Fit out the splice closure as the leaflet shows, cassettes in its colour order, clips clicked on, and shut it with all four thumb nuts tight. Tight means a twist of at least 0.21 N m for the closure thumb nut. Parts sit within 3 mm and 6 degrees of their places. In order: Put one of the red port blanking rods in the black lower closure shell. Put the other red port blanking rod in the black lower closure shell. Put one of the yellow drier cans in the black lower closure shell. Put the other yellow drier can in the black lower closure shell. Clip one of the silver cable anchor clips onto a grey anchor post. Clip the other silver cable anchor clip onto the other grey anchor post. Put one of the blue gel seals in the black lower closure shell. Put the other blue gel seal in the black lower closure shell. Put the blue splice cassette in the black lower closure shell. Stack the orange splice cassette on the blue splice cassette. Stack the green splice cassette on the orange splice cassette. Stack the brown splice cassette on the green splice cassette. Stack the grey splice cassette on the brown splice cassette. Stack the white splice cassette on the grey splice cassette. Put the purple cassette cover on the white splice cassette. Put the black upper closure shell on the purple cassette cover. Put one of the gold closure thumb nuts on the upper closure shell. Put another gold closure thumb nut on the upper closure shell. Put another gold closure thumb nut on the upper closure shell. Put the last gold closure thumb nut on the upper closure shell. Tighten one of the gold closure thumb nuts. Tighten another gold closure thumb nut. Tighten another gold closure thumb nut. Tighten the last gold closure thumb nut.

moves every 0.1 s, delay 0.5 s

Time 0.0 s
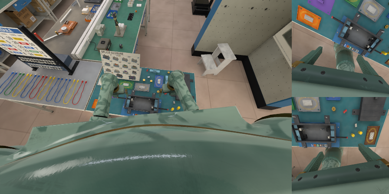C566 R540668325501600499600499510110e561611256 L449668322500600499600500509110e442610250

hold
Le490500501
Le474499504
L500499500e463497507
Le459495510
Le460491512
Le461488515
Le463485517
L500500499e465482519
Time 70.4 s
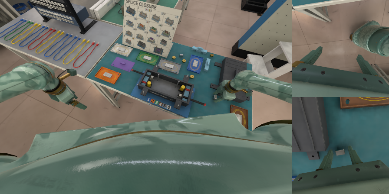C566 R615652311500600500477500403047e632556254 L410621297500600500571500430110e363553244

hold
hold
R500490499
R500480499
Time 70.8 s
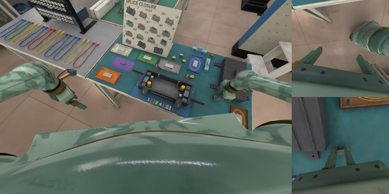C566 R615652311500600500477500403025e632556254 L410621297500600500571500430110e363553244

R500470500
R500464500500499500500
R498459499500495500500
R495457499500489500500
R488461500500480500500
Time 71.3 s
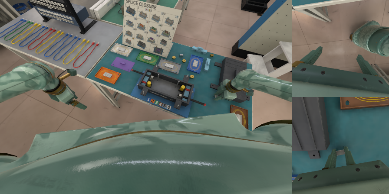C566 R615650311500600500477500403025e632555254 L410621297500600500571500430110e363553244

R481470500499472500500
R476482499499468500500
R473490500500468500500
R472496500500467500500
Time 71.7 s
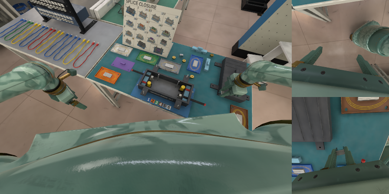C566 R614634311501600500482501402025e635542254 L410621297500600500571500430110e363553244

R474499500500467500500
R475500500500468500500
R475499500500468500500
R475499500500468500500
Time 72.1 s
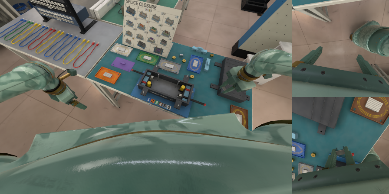C566 R606623311501600500523500403025e635535254 L410621297500600500571500430110e363553244

R475500500500468500500
R476500500500468499500
R477500500501468499500
R477500500501468500500
